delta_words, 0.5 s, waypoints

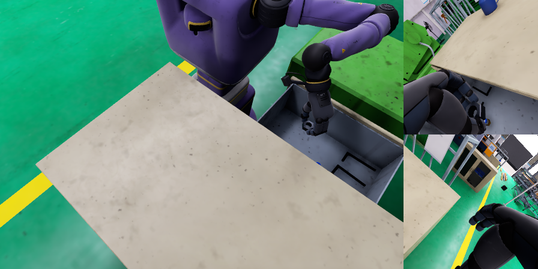R -209 438 766, 0 100 0, -67 0 -74, 83, tips 17 -11 104, 26 92 107, 7 92 107. L 316 701 447, 0 100 1, -36 -1 93, 25, tips 17 -18 106, 26 -59 107, 7 -59 107. Camera 1742, 0 86 51, 100 0 0

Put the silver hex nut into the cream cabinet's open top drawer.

R near 1 tipaway 0 L right 38 down 145 away 3 ccw 8 close 15t501488498i500508498m500504499
